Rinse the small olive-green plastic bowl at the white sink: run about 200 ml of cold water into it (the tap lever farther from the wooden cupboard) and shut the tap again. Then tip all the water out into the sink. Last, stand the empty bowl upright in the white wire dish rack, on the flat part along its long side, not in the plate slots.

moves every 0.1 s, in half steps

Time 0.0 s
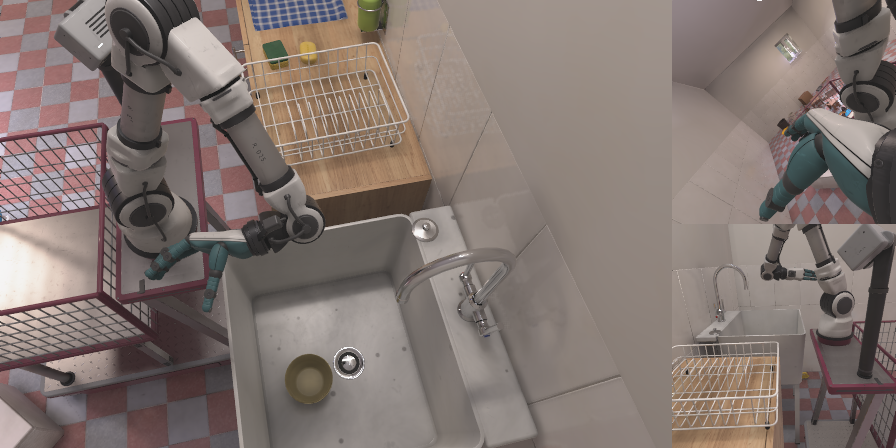C562 R438680315451518415413500550096t515488623i521606624m504606625r487607622e436609392

R496498502i500499500m500499500r500499500
R499504502496502495500
R504512501493508485500t500501500
R509520501491512479500m500499500r500499500
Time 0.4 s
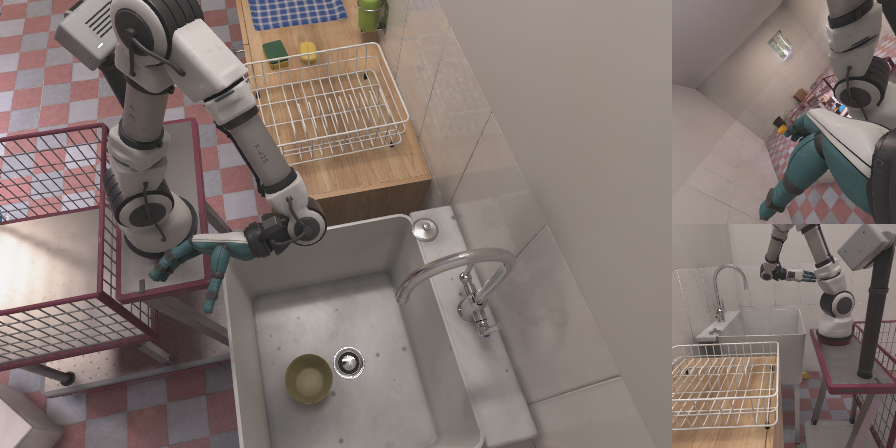C562 R439682315449519416415508553096t515489623i521604624m504606625r487606622e437610392

R510528500488514475500t500502501i500499501m500498500r500498500
R512532501486516471500
R512534501486518468500t500502501i500497501m500497500r500498500
R510534500486518468500i500498501m500498500
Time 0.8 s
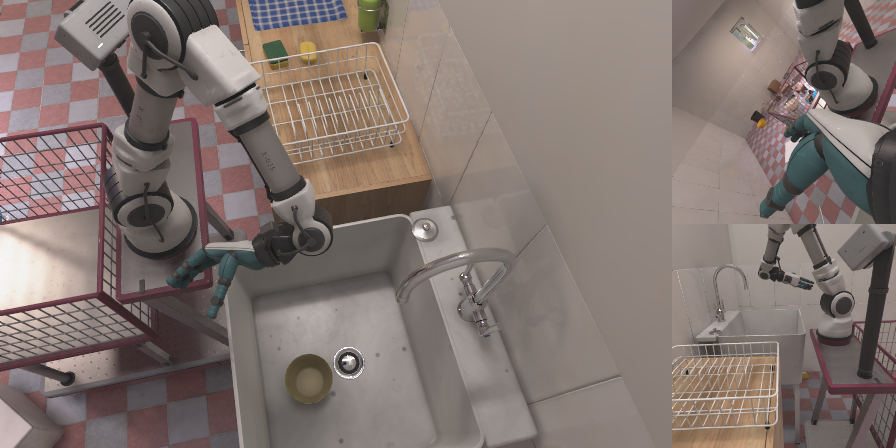C562 R441690315443522421427531561096t515490624i521602625m504603625r488603622e442612392

R510532500486516471500t500502501
R510532503486516471500t500505501i500498500r500499500
R512532501486516468500t500509502i500495501m500498500r500498500
R512532501486516468500t500505501i500498500r500498500e507504500
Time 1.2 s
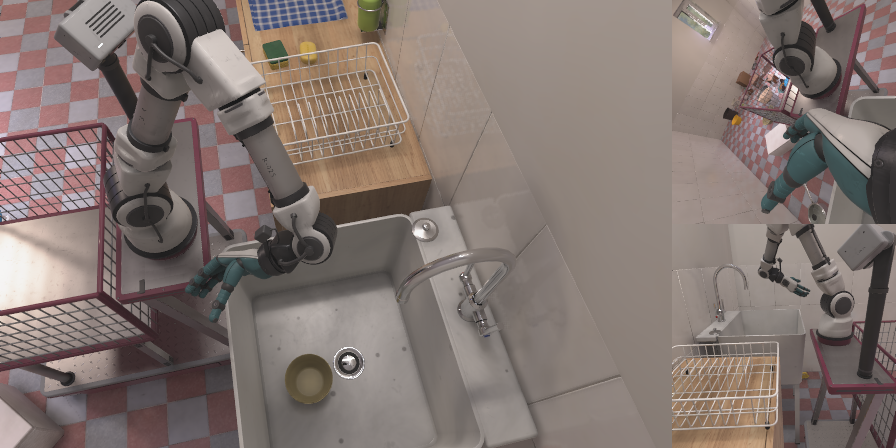C562 R444698315439527425444552564089t515497625i521599626m504601625r488602622e445613391

R510532500486516468500t500513502i500494501m500495500r500497500
R512534501486516471500t500499500i500499500m500499500
R510532500486518468500t500510501i500492501m500495500r500498500
R512532501486518468500t500495499i500500499m500498500
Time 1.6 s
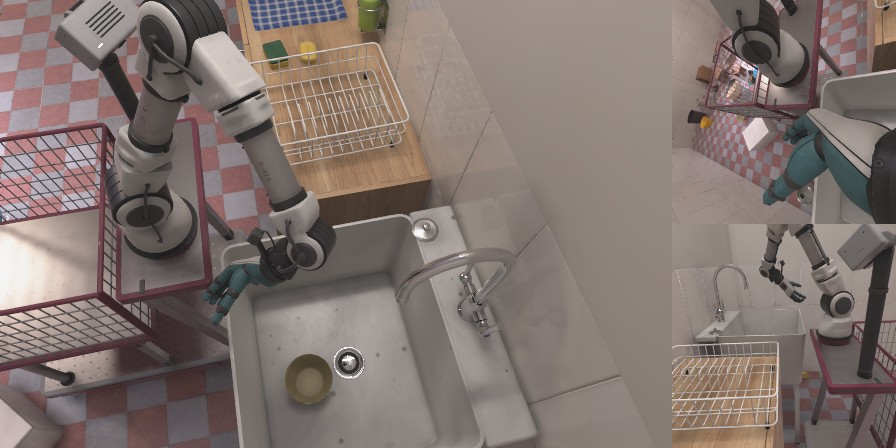C562 R447705315437532429462567564080t515502626i521595626m504598625r488599622e445613391

R509532501486516468500t500510501i500493501m500494500r500498500
R509532501486516471500t500492498i500504499m500499500
R509532501486516471500t500505500i500497500m500496500r500497500
R512532501486516468500t500492498i500504499m500501500r500498500
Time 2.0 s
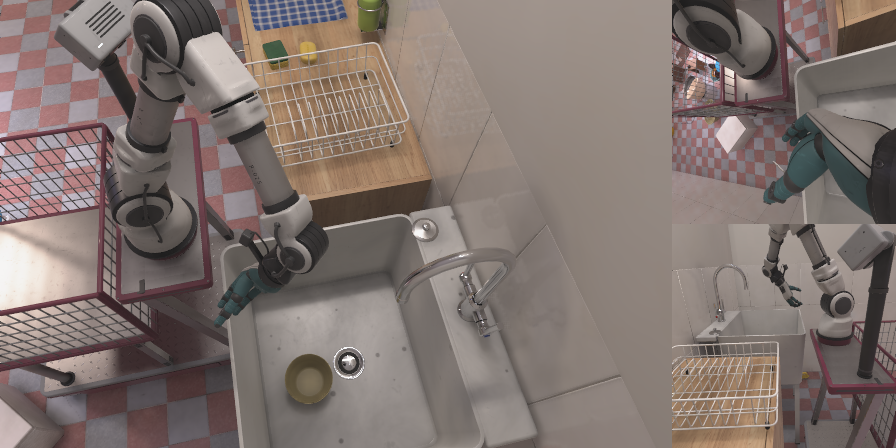C562 R450714315436540434490580558074t515504626i521592626m504594625r488597622e444612390

R512532501486516468500t500501500i500498500m500497500r500498500e490496503
R510532500486516468500t500510500i500493500m500495500
R509532501486516468500t500499500i500499500m500498500r500498500
R509532501486518468500t500509500i500495500m500497500
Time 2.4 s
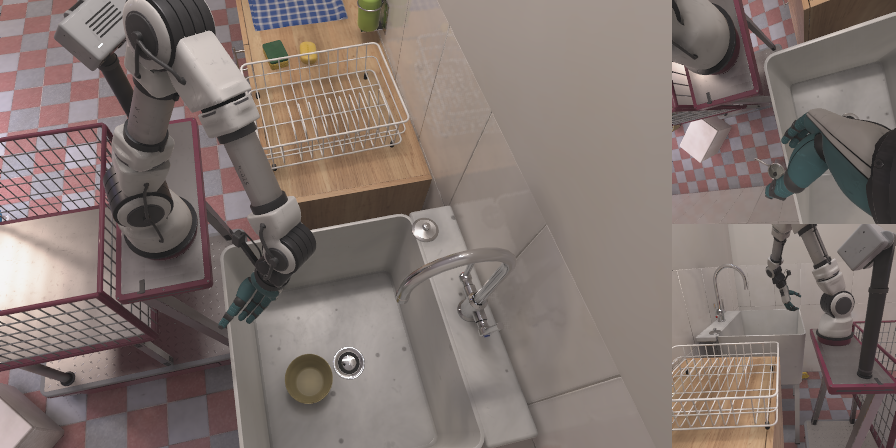C562 R452722315438548438517586549069t515506626i521590626m504590625r488595622e441611390

R509532501486516471500t500495499i500501500m500501500r500497500
R509532501486516471500t500505500i500495500m500498500
R509532501486516468500t500494499i500501500m500499500r500498500
R510530500486516468500t500504500i500497500m500497500
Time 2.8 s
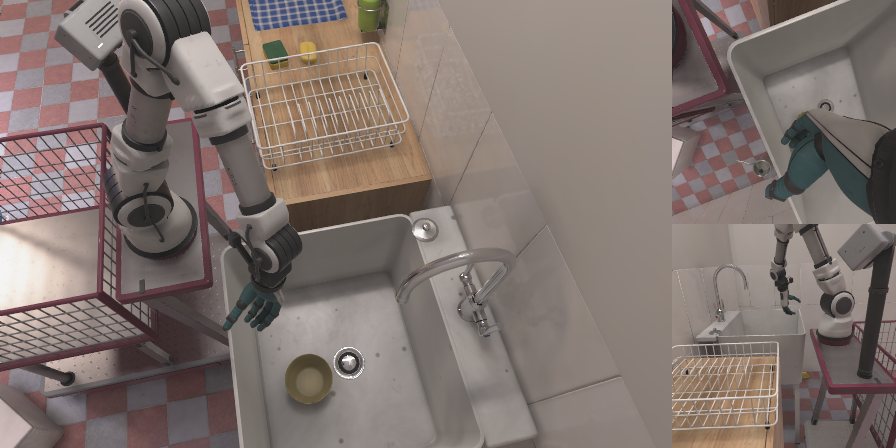C562 R455730315442555440541584536067t515506626i521587626m504589625r488592622e440611390

R512530501485516470500t500496498i500503499m500501500r500498500
R514532500485518470500t500497499i500501499m500499500
R518530498488518469500t500507500i500495500m500496500r500497500
R527530497488518469500t500502500i500498500m500498500
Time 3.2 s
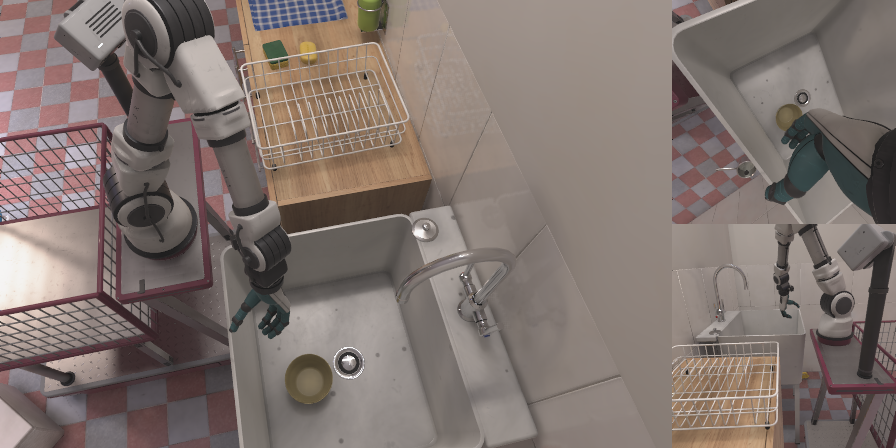C562 R459736315446560441560576523067t515506625i521587625m504588625r488590622e441611391

R531532498488520472500t500499500m500499500
R537534499490522473500t500499500i500500499m500499500r500498500
R539534501492524473500t500499500i500499500r500499500
R539534503492524473500t500503500i500498500r500497500
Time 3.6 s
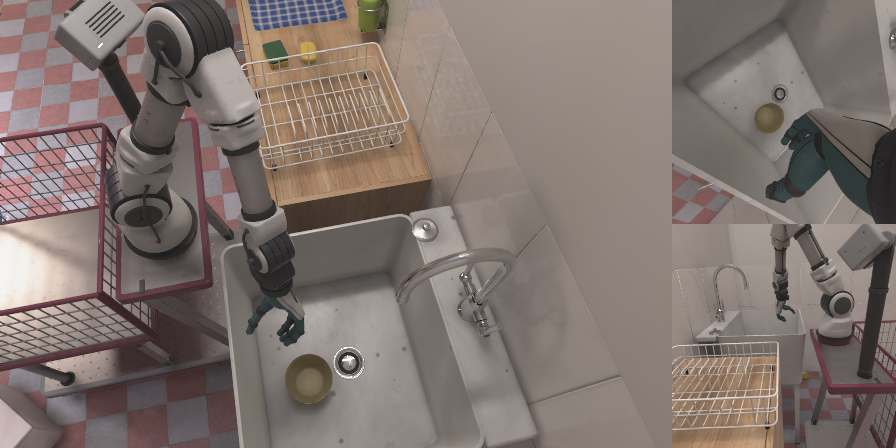C562 R468745314449567446578562504063t515507625i521585625m504585625r488588622e448614389

R538536505492526473500t501514499i500492500m500496499r500495500
R537536507492526473500t500502499i500498500m500498500
R536536508492526473500t500505500i500495500m500497500r500496500
R535538510492526473500t499497500i500501500
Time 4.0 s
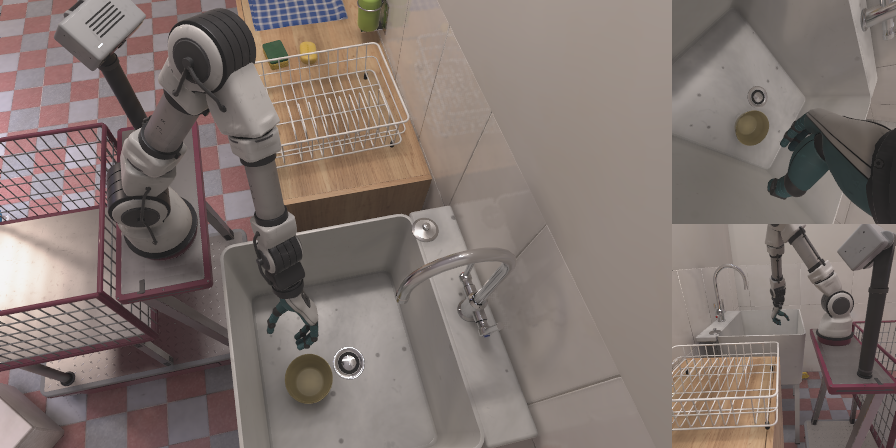C562 R477754316453574452588545484052t515514624i521580625m504582625r488583622e456619387

R530538509494526474500t499500500i500499500m500499500
R530538509494526474500t500502500i500498500m500499500r500498500e535524475
R527536510492524473500t501508499i500495500m500498500r500496500e537526479
R524536512492524473500t501505500i500497500e538532488
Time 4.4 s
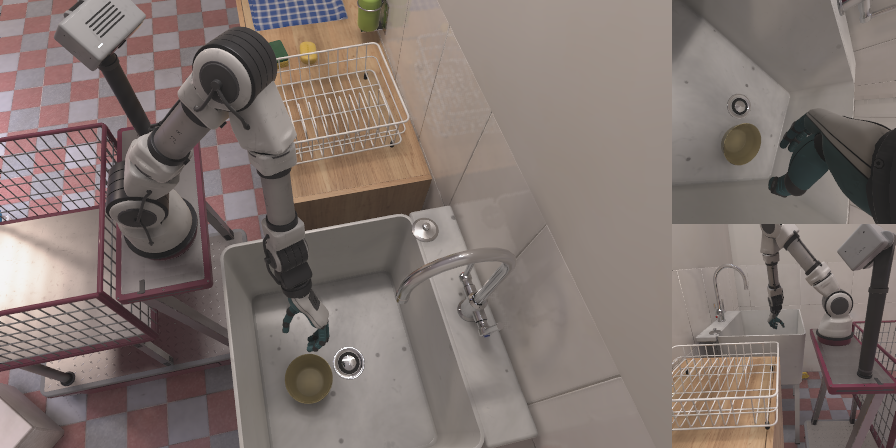C562 R483763318459580456590526465046t515518624i521577625m504581625r488580622e463624384

R520536514491526474500t501516498i500491499m500494500r500496500e541534494
R518536515491526474500t500501500i500498500m500499500e543538498
R517536514494526474500t500507499i500494500m500497500r500497500e543540501
R512534511495526472500t499494501i500502500m500497500
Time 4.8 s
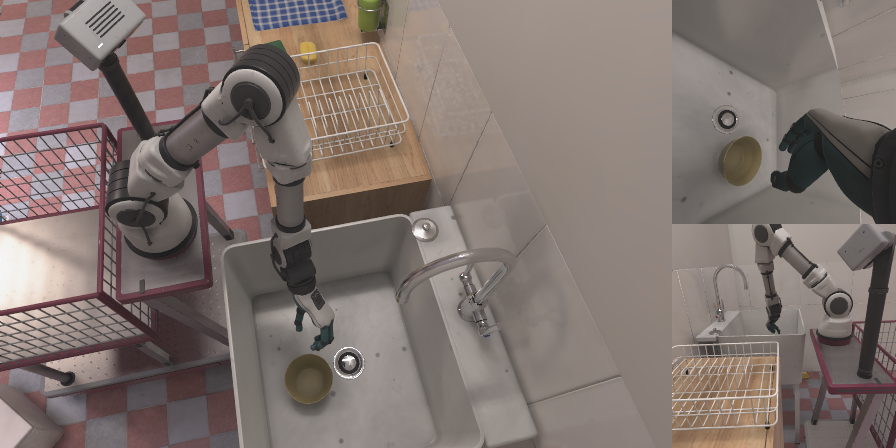C562 R488772321467585459584507446035t516525624i521571625m504577625r488576622e472632383

R511534508497524473500i500501500m500499500
R507534505500524473500m500497500r500498500
R500534497504524471500t500499500m500499500
R496536492506522470500t500503500i500499500m500499500
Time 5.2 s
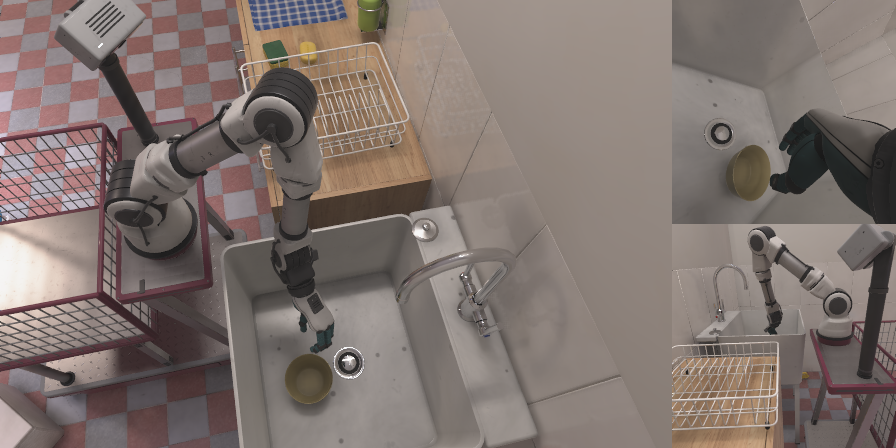C562 R490779321477590464574493433039t515520624i521573625m504575625r488574622e480640379

R492538487509520470500t500501500m500499500r500499500
R490540486512520469500t500503500
R490538486514518470500t500499500r500499500
R488542486512518469500t500503500i500499500r500498500
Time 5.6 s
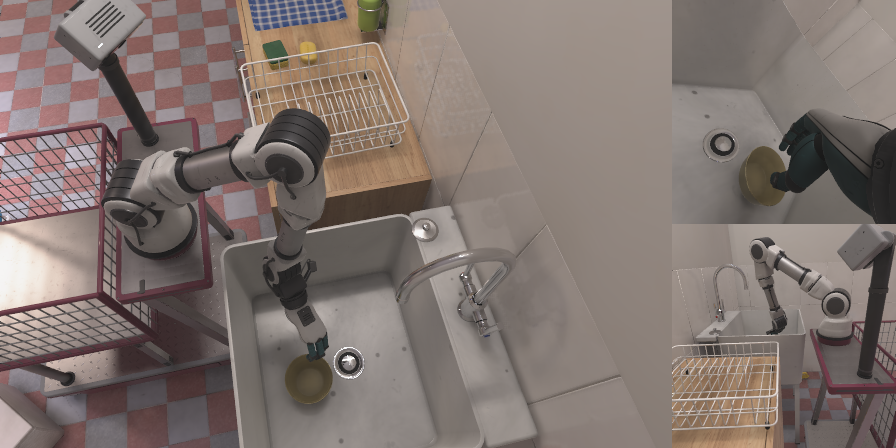C562 R489789318495597475559483421036t515522624i521572625m504574625r488573622e485649365

R483544486512520469500t500507499i500496500m500498500
R477548491510518475500t500502500i500499500m500499500
R471554496508512481500t500498500m500498500
R474550502504506488500
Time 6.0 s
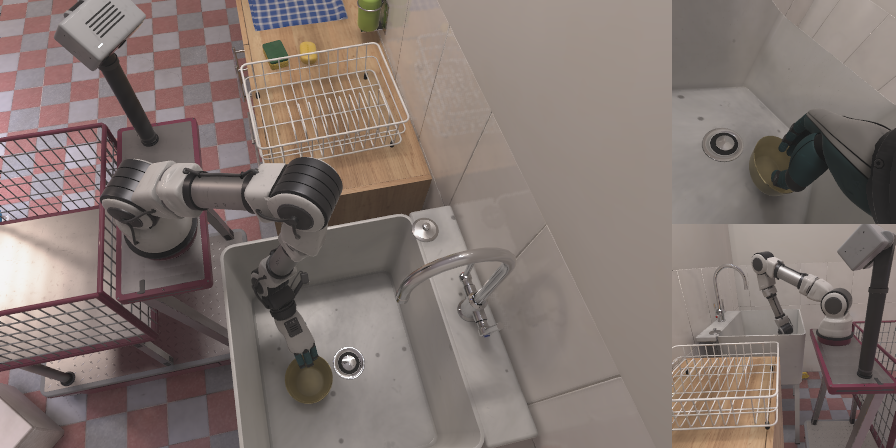C562 R484801317509598482547480414032t515525624i521571625m504572625r488572622e490663352

R483538503
R492520501
hold
hold
hold
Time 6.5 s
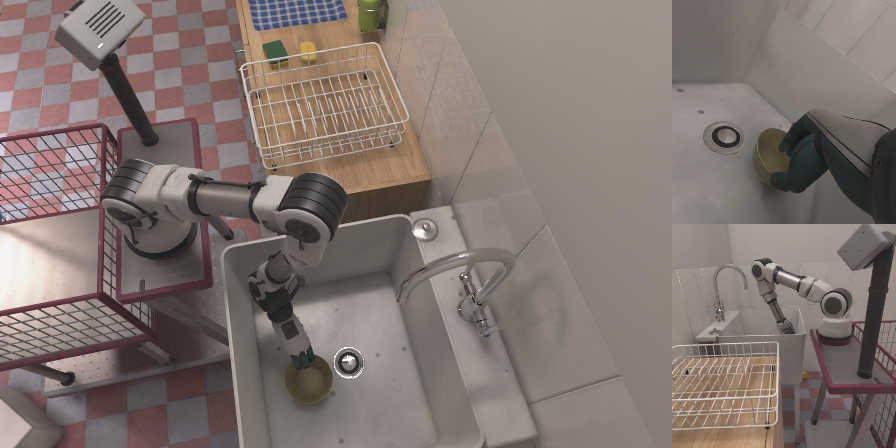C562 R483805317510598482546479414034t515523624i521571625m504571625r488572622e492671349

R499498502
R499502502r500497500
R502522501t501507499i500496500m500498500e505526489
R503542502t500504500m500496500r500495500
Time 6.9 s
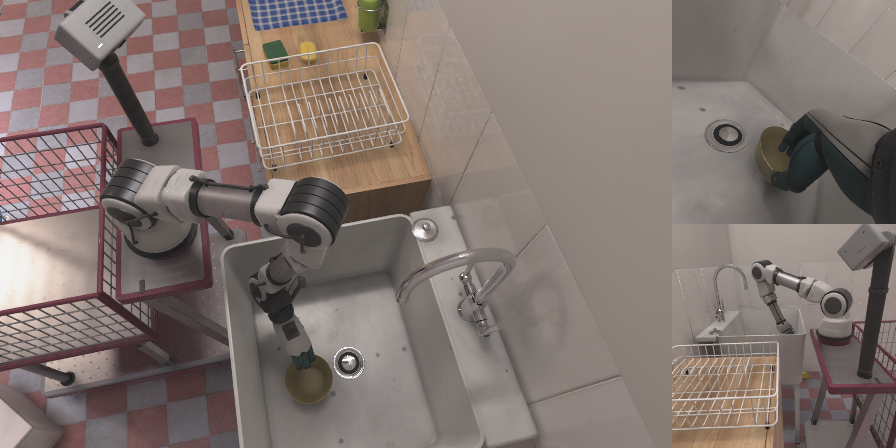C562 R484809317510598482546479414029t515526624i521569625m504571625r488569622e493673348

R503550500t500504500i500496500m500495500r500495500
R502546497t499502500i500496500m500495500r499495500
R501538496t500503500i500496500m500495500r500496500
R500528497t500503500i500496500m500495500r500497500
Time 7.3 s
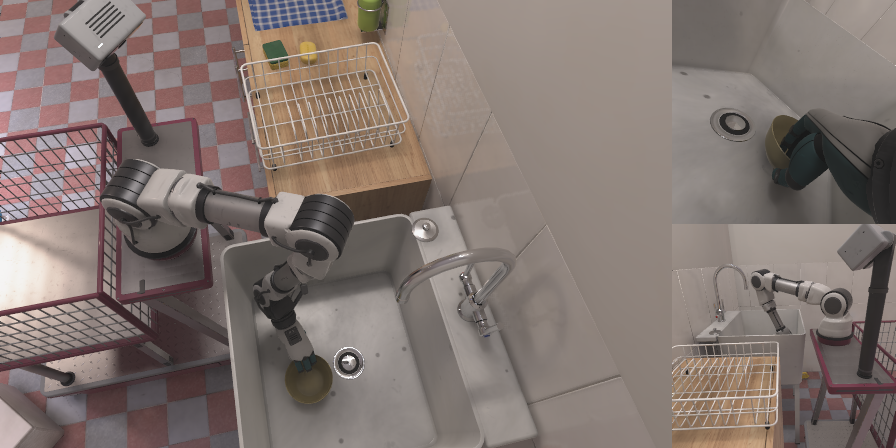C562 R484819316510598482546479414020t515529624i521564625m504564625r488564622e496684347

R501514498t500503500i500497500
Rm500499500
Rt501511497i500493498m500497499
Rt500502500i500498500m500499500r500495500
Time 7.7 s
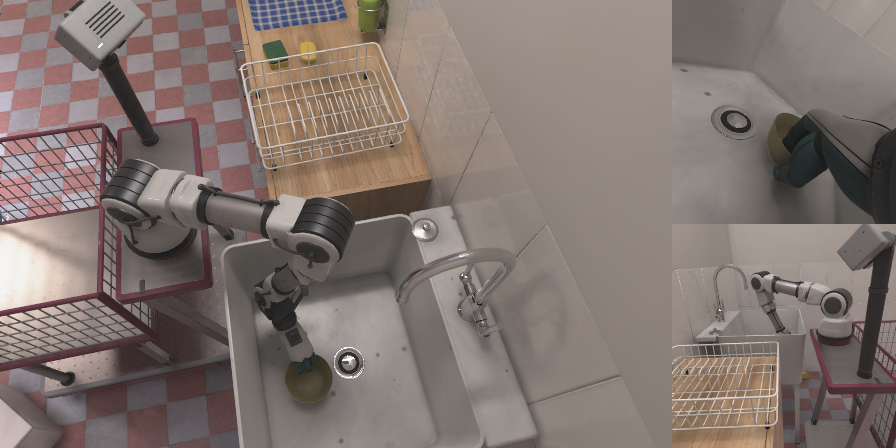C562 R485820316510598482546479414010t516535623i521559624m504561625r488562622e496686346

Rt501509497i500495498m500497499
Rt499499502i500499501m500496501r500495500
Ri500498501r500495500
Rt499494502i500504501m500496501r500495500
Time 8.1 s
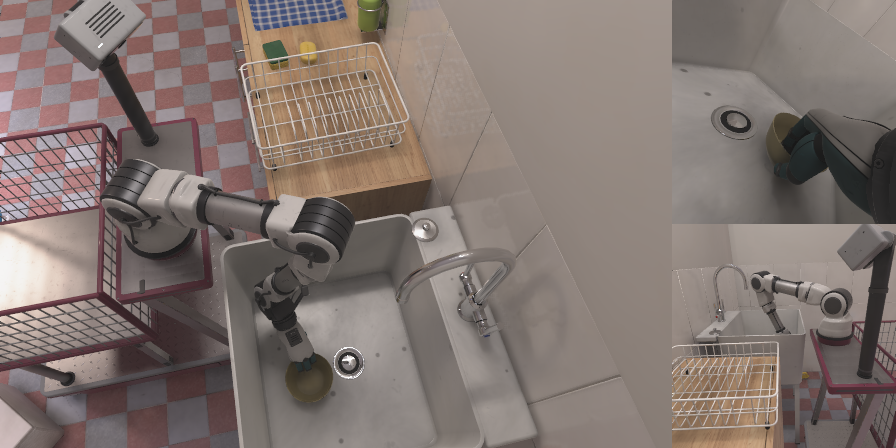C562 R485820316510598482546479414007t515536624i521558625m504557626r488556622e496686346

Rm500495500r500495500
Rt500496500m500494500r500496500
Rt501507498i500496499m500499499r500499500
Rt502518495i500490498m500498498
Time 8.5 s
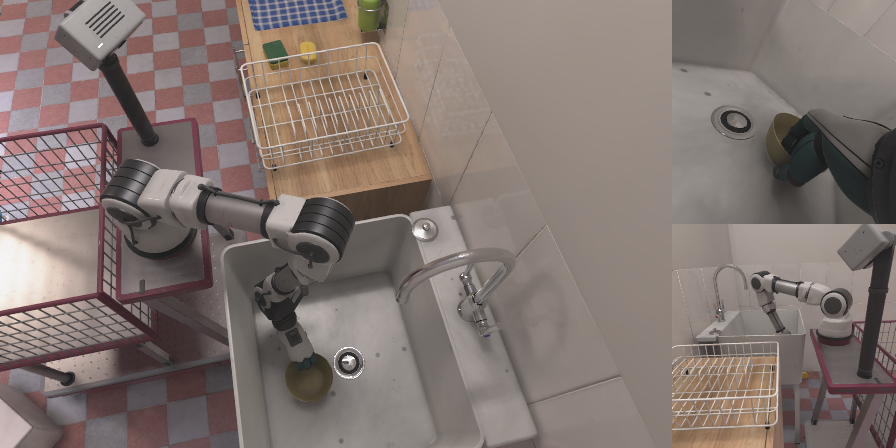C562 R485820316510598482546479414006t515535624i521559625m504552625r488552622e496686346

Rt500506500i500496500m500498500r500499500
Rt499498501i500502501m500500501
Rt500506497i500496498m500498499r500496498
Rt502518492i499490496m500496497r500498499
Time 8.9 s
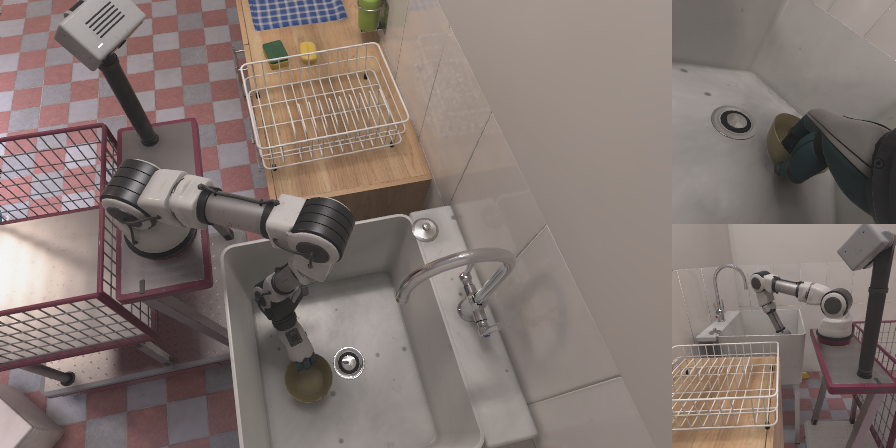C562 R485820316510598482546479414001t516538623i521557625m504551625r487551621e496686346

Rt501516494i499492497
Ri499492497r501498499
Ri500492497r501497499
Ri500491497m500496498
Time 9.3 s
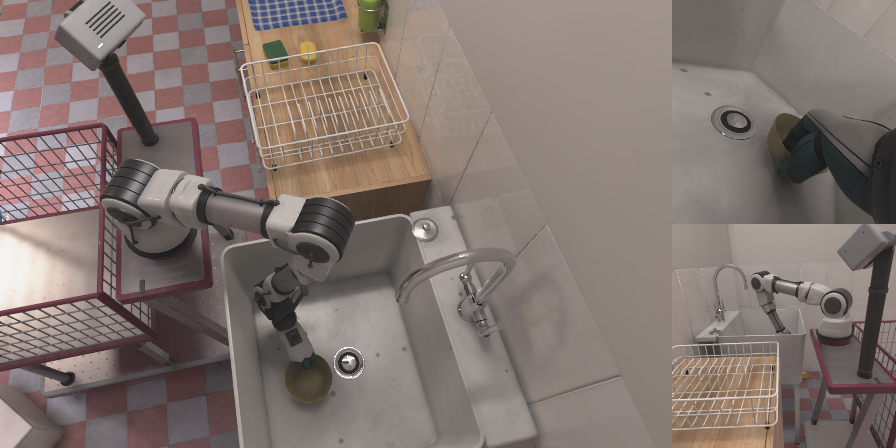C562 R485820316510598482546479414000t516540623i520557625m504550624r488550622e496686346

hold
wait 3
R496494502
hold
hold
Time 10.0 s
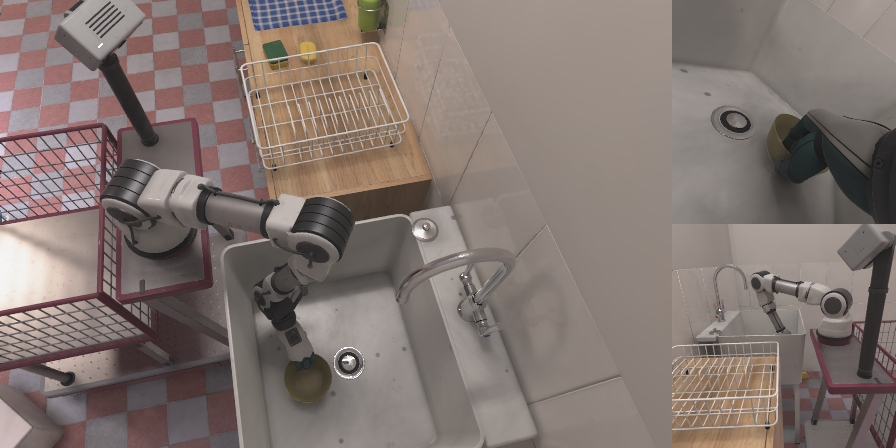C562 R484820316510598482546479414000t516540623i520557625m504550624r488550622e496686346

R502492501
R514474505
R529456511
R543452518500490497500
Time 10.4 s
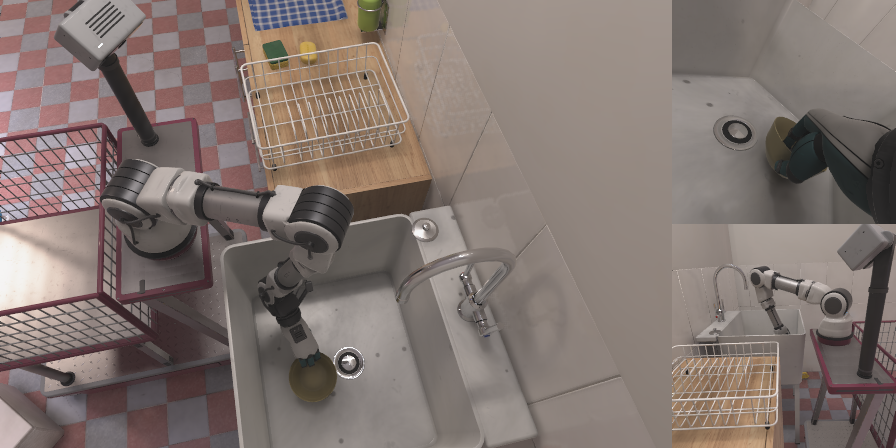C562 R489814318510598482547479414000t516540623i520557625m504550624r488551622e496680349

R549464520496480495500
R555480519495472494500
R555494519493466493500
R554498521491464491500
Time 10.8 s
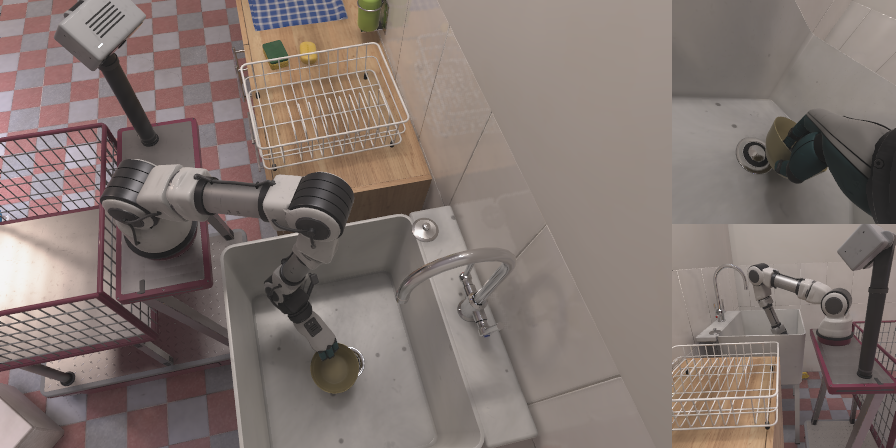C562 R499811321517597481561475425000t516540623i520557625m504550624r488551622e496677354

R554500521491464491500t499515494i500490496m501495498r500497498
R552500520493464493500t499516494i500489496
R553500518493464493500
R551502519493468493500t500518493
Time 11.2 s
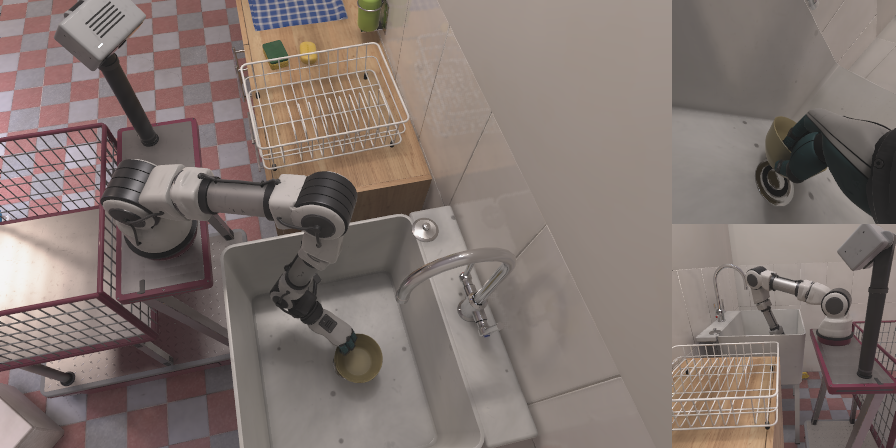C562 R513812326528594481578466448000t516540623i521557625m505550624r487551621e498681357

R544508517495476494500
R538518515498484496500
R534526511500492497500i499488495
R526528508
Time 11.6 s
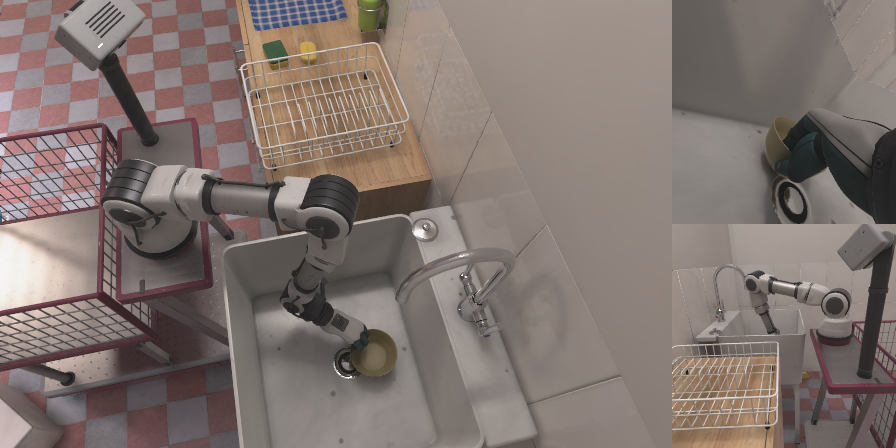C562 R522817329532593483582464456000t516540623i521557625m505550624r487551621e499686358

R519524508
R510512507
hold
R499498502
hold
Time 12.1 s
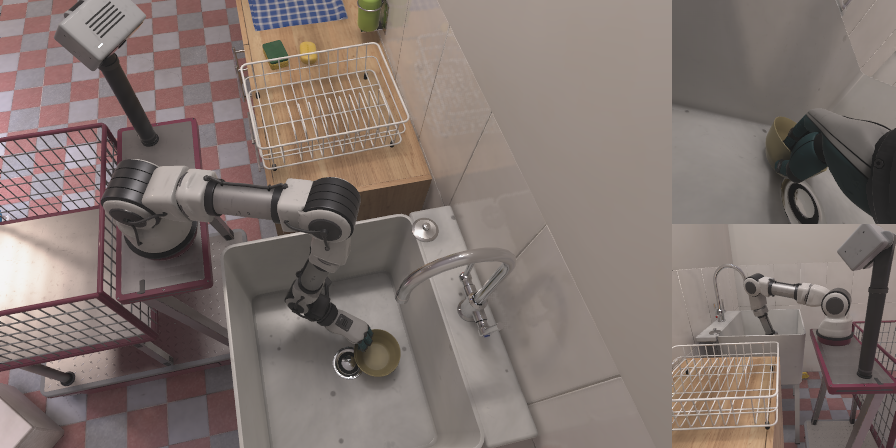C562 R524820329532593483582464456000t516540623i520557625m505550624r487551621e500689359

Rt499513495i500491497m500496498r501497499
Rt500504498i500497499m500499499r500499500
R499496502t500499500i500501500m500501500r500501500
R499494502t500497500i500503500m500503500r500503500
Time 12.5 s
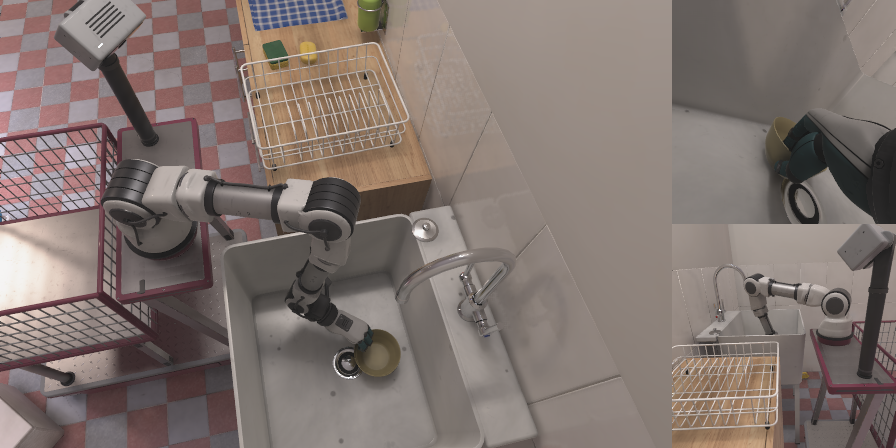C562 R524820329532593483582464456000t516539623i520557625m505551625r487551622e500689359

R497494500t500496500i500505500m500505500r500504499
R497494500t499489500i500511500m500515500r500514500
R496488502t499492501i500507500m500511501r500509500
R488466506t499491501i500506500m500511501r500512500
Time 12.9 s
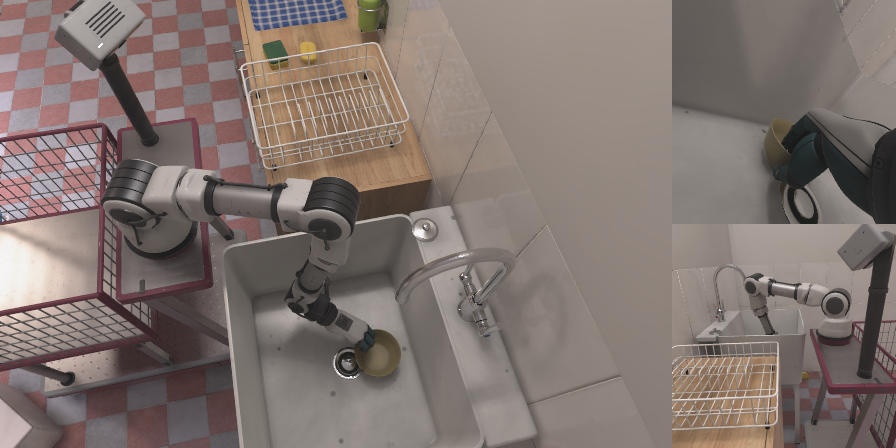C562 R524819329532593483582464456020t515530624i520567625m505563625r487562621e500689359

R485440507501498498500t500494500m500507500r500508500e486444495
R493416495506494495500t500495500
R507402480513488489500i501502500
R521400466518484486500
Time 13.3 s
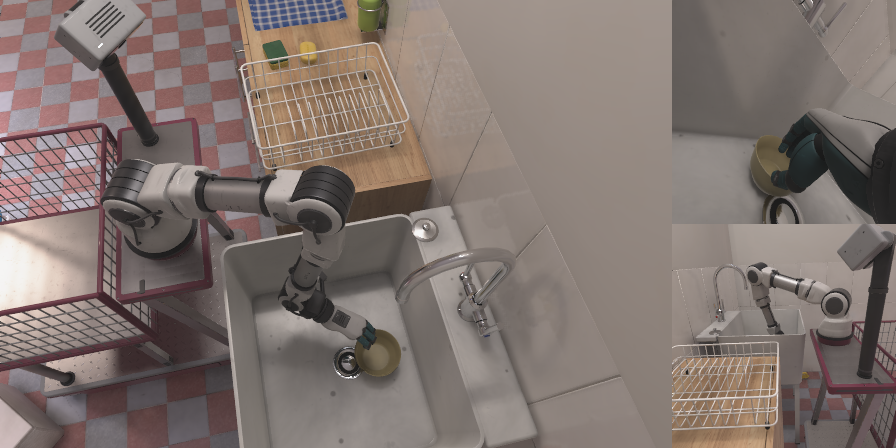C562 R522806329535593487582463457029t515525624i520569625m505569625r487570621e495674355

R534402455521480481500t500499500m499501500r500501500
R540408450524478480500
R541410448525478478500t500499500i500501500r500501500
R543410447525478478500
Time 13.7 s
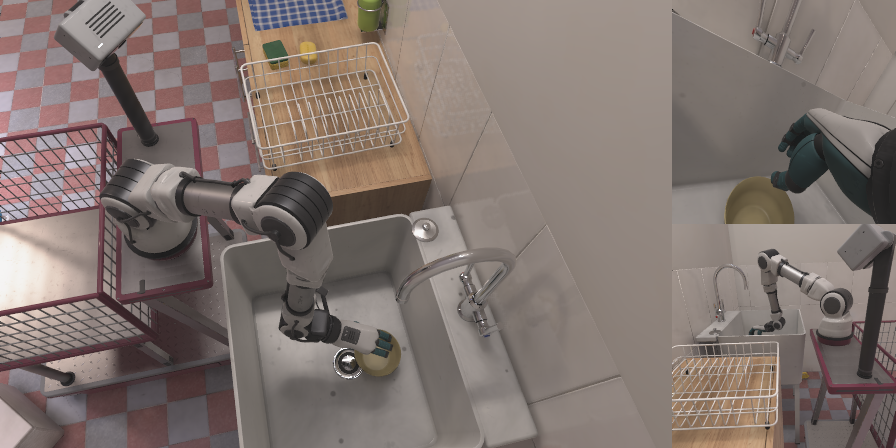C562 R532784320549587510583457464032t515524624i521570625m504570625r487571621e484659340

R543412450524478480500t500499500m500501500r500501500
R546410452525480481500
R551408455526482484500
R554408462528486488500e470482474
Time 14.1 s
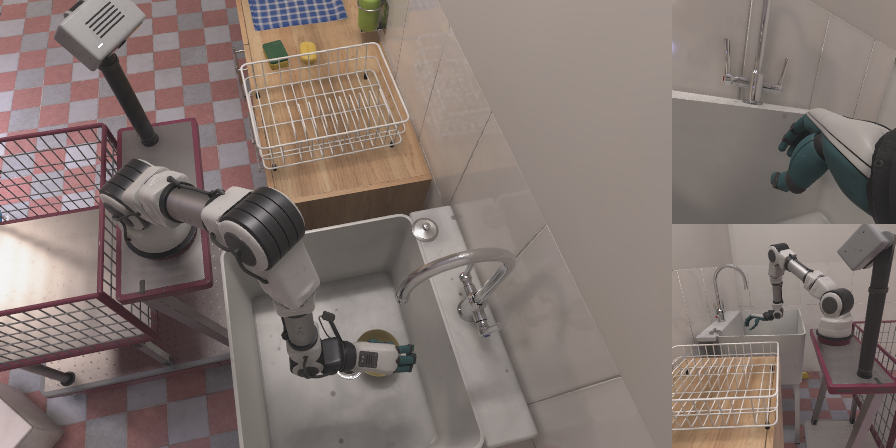C562 R543765310556576533582453468033t515523624i521571625m504571625r487572622e473652329

R554410469529488491500e477486484
R557410472529490494500
R560408471529492494500
R559410476529492494500
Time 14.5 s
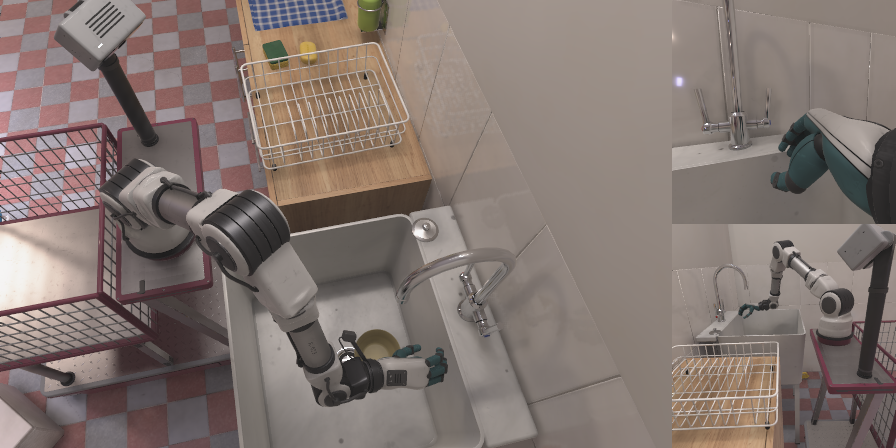C562 R555746304556564552583456465034t515523624i521571625m504571625r487572622e469649326

R561410477531492495500
R561414479528490495500
R563414483526488494500
R561426497522484493500
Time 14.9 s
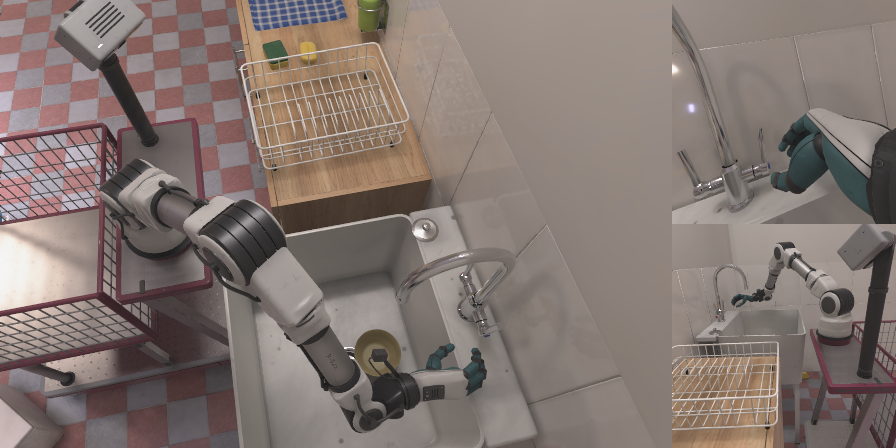C562 R569727300553549569584461463034t515523624i521571625m504571625r487572622e468651323

R555442509516482492500
R541460512510484493500
R526474511506488495500
R511484508
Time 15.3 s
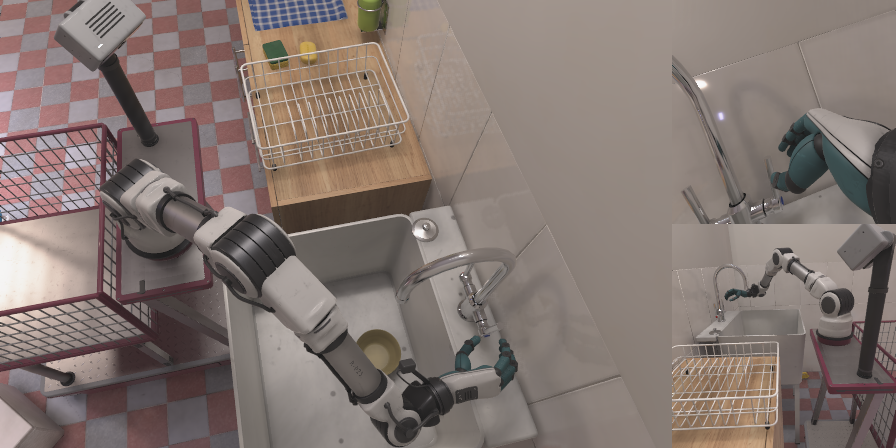C562 R578718302546541579587460470034t515523624i521571625m504571625r487572622e471658321

hold
hold
hold
R505502513t500502500r500498500
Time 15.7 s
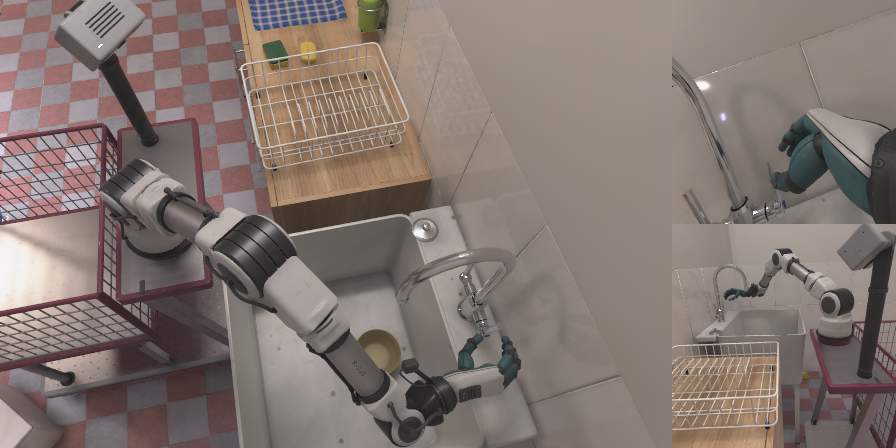C562 R578718302546541579587460470034t515523624i521571625m504571625r487572622e472658321

R514510529t501507499i500497500m500499500r500496500
R518514537t500501500i499500500m501500500
R516512536t500506499i500497500m500498500r500497500
R514508529t500500501i500497500m500496500
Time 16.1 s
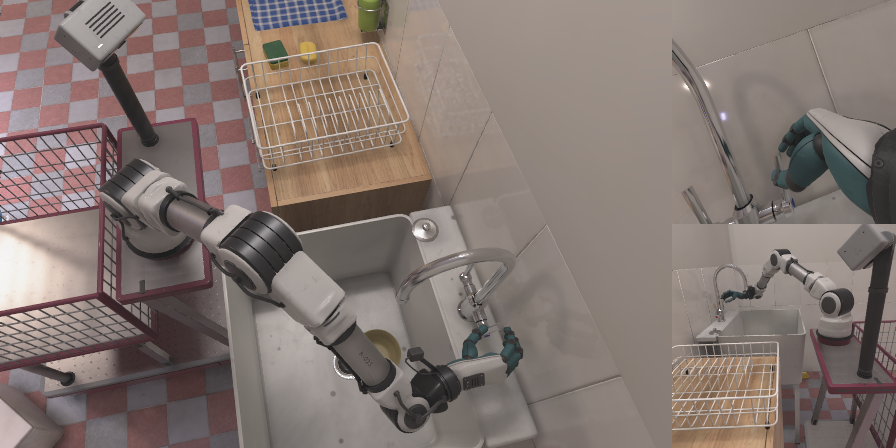C562 R582721309546541579587460470029t515526624i521570625m504571625r487568621e474659323

R511504523t500501501
R505500513t500501500i500499500m500499500
R500498507t501509498i500495499m500498500
Rt500503499i500499500m500499500
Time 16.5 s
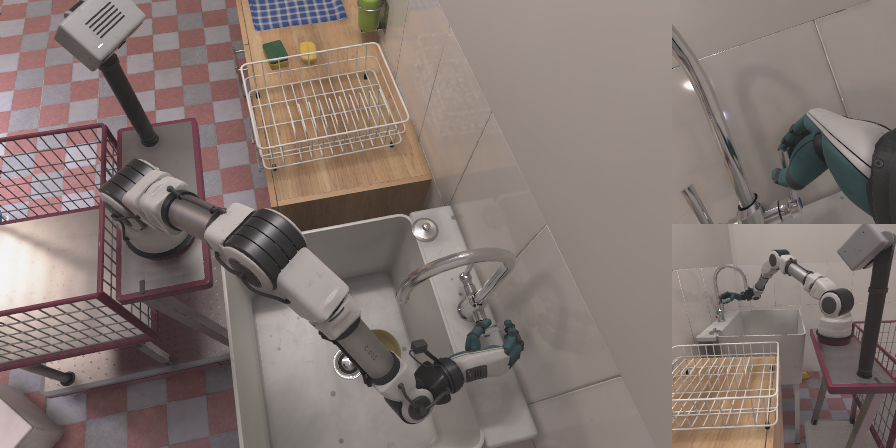C562 R584722312546541579587460470022t515530624i521566625m504568625r487567621e475659325

Rt500506499i500497500m500498500r500495500
Rt499499502i500498501m500496501
Rt499500501i500497500r500495500
Rt500500501i500496500m500495500r500495500
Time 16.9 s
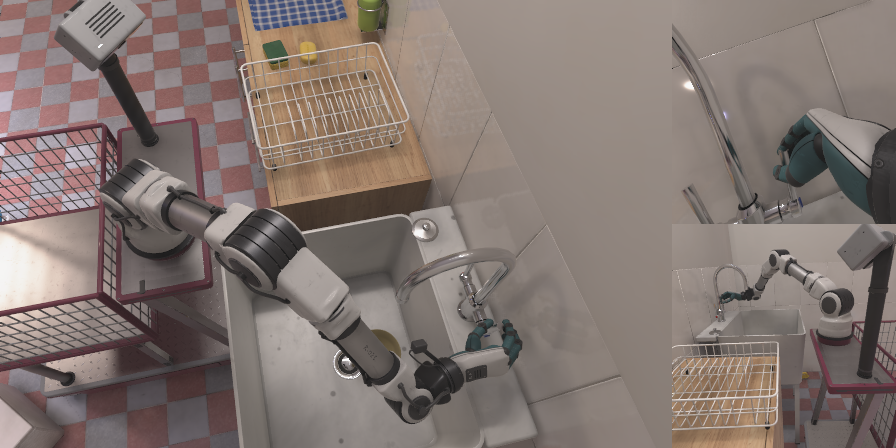C562 R584722312546541579587460470016t515532624i521563625m504564626r487562622e475659325

Rt500504500i500495500m500494500r500495500
Rm500494499r500495500
Rt500504500i500501500m500495500r500495500
Rt500499500m500494500r500495500
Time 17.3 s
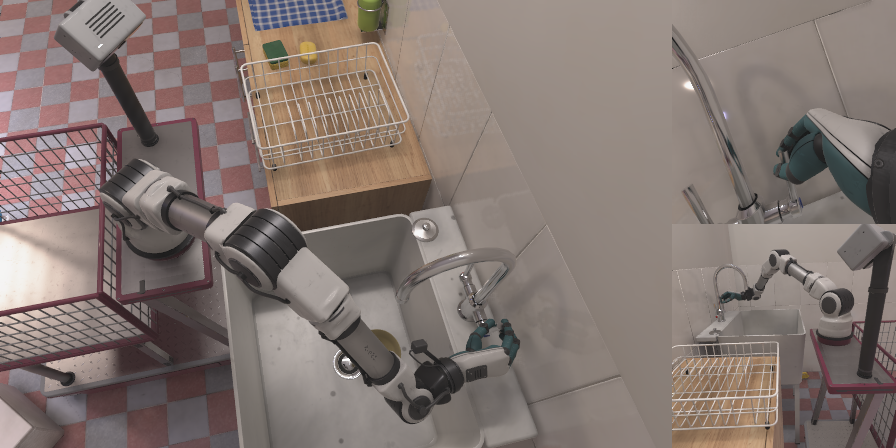C562 R584722312546541579587460470009t515535625i521561626m504558625r487557622e475659325

Rt500501499i500497499m500500499
Rt500508497i500493498m500498498
Rt501514495i499490497m501497497
Rt501511497i499492498
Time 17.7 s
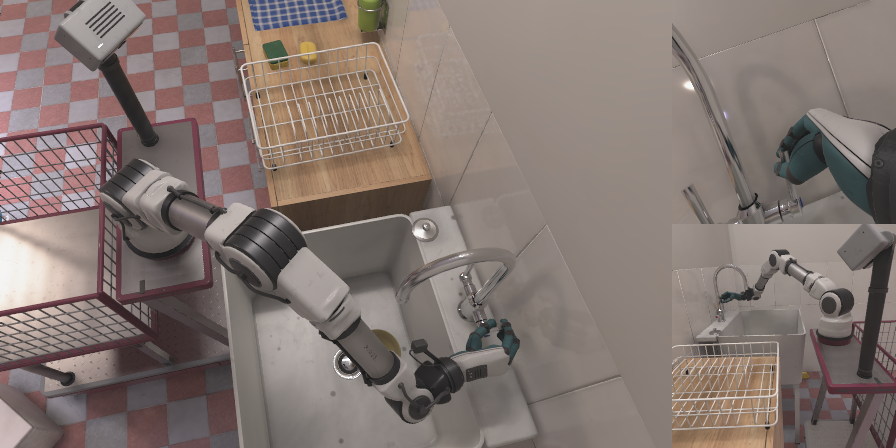C562 R584722312546541579587460470005t516538623i521559625m504557625r487553622e475659325

Rt500511497i499492498
Rt500512496i500491497m500495498
Rt499513495i500490497
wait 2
R478500497502500484500
R461504492506500470500
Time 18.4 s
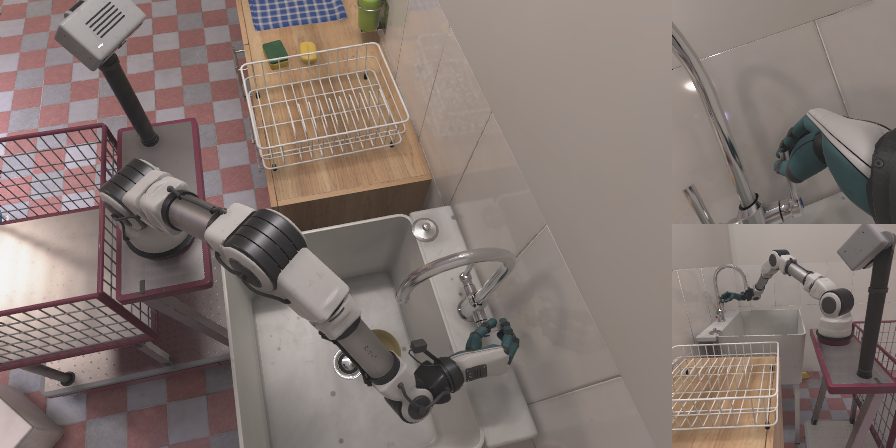C562 R583722312547539579585457470002t517540623i521558625m504557625r487553622e475660324

R454510489508500464500
R456516489508500464500
R458522490508500464500t498510496m500493497
R461528489508500464500
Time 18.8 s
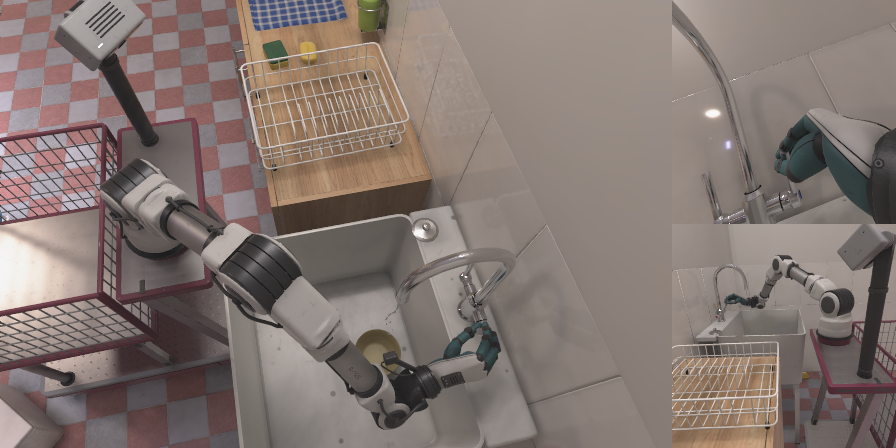C562 R575725310555520581572438467001t517541623i521555624m504558625r487553622e473668316

R465532490507500466500
R470534491506502467500i499496498
R480524493505502479500
R489512495t497509497m501490496
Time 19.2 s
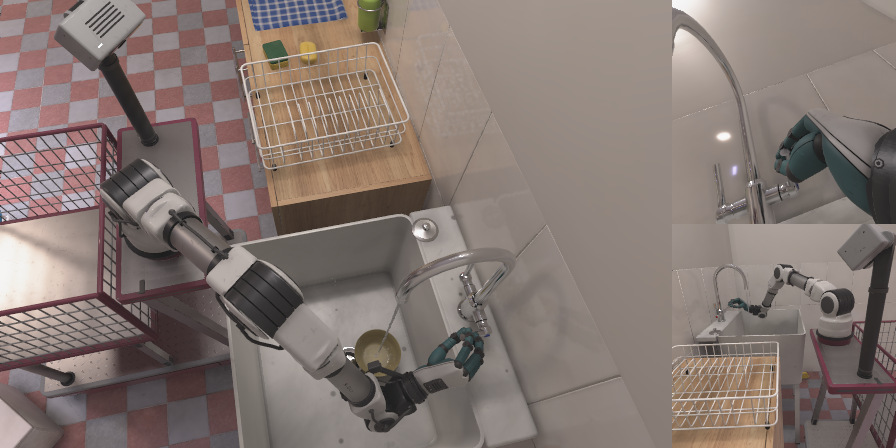C562 R570730309558505581557426464001t517541623i521554624m503560626r487553622e473679310

hold
hold
Rt497509496i500497499m501489494
Rt498506498i500498500m501492497
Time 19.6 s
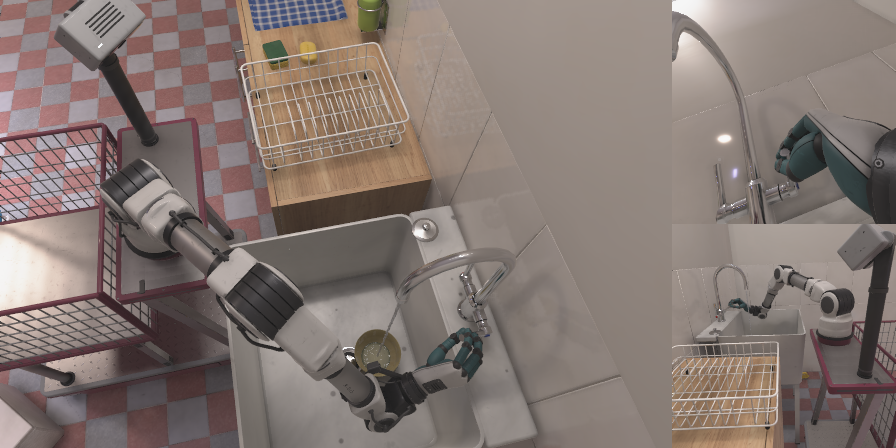C562 R570730309558504581556426464001t517541623i521554624m504560626r487553622e473680310

R496502495t499501500i500499500m500498500
R496504492t500498500i500501500m500501500r500502500
R496504492t500496500i500503500m499503500r500504500
R497504490t499493500i500506500m500506499r500510500
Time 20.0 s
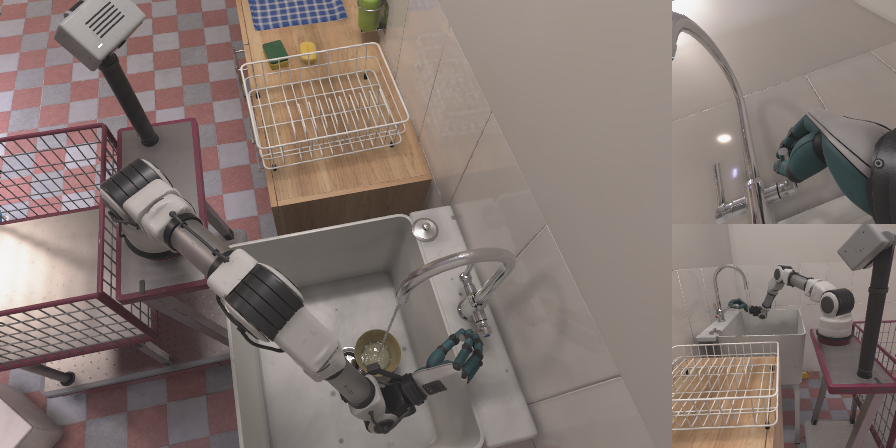C562 R570731309558504581556426464007t517539623i521558625m504563627r487555622e473681310

R498504486t498489500i500509499m500506498
R497508483t498491501i500509500m500504499r500510500
R495516479i500507500m500501500
R490522483i500501501m500499500
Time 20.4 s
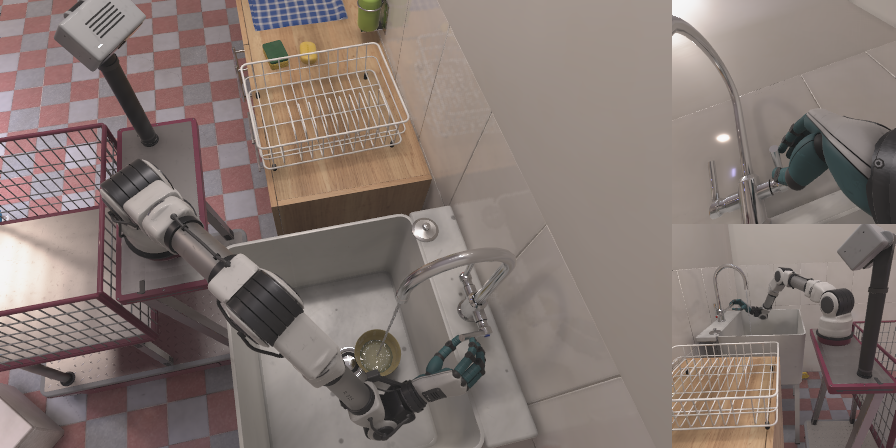C562 R570733305558504581557426463025t515528624i521569625m504568626r487566622e473684308

R480528498t500499500i500498500r500501500
R472530515i500497500
R472522529i500498500
R476508537
